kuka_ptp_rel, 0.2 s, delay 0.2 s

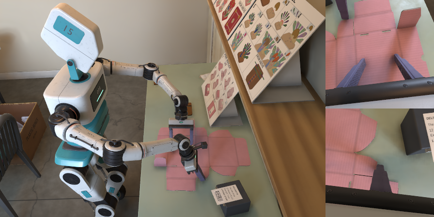R joints 89 29 -106 67 -98 57 39, 667 -212 16, 38 2 -93, 7 -100 0, 0. L joints 78 17 -89 69 -82 60 -39, 549 -35 19, 3 -48 -88, -100 -7 0, 90. Torso joints 369. Base. Camera 671 -1124 1171, -15 77 -62, 99 14 -6

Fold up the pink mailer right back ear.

R: PTP_REL {A1 1.94, A2 -0.58, A3 0.78, A4 0.78, A5 0.68, A6 2.36, A7 0.68}
R: GRIP(0.4)
L: PTP_REL {A1 -0.01, A2 -0.03, A3 0.00, A4 -0.07, A5 0.02, A6 0.01, A7 -0.03}
